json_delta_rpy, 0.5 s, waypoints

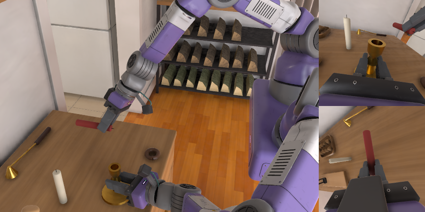R 579 76 123, 45 33 -83, -5 -92 -39, 19. L 502 212 50, 95 -25 -20, -25 -97 0, 26. Camera 245 767 726, 19 -80 -57, -97 -24 2

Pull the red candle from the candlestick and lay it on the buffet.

{"right": {"position": {"x": 19.4, "y": -34.5, "z": -54.1}, "rotation": {"roll": -20.1, "pitch": 1.0, "yaw": 26.4}, "grip": 0.00}, "left": {"position": {"x": 0.2, "y": 0.0, "z": -0.1}, "rotation": {"roll": 0.1, "pitch": 0.2, "yaw": 0.0}, "grip": 0.00}}
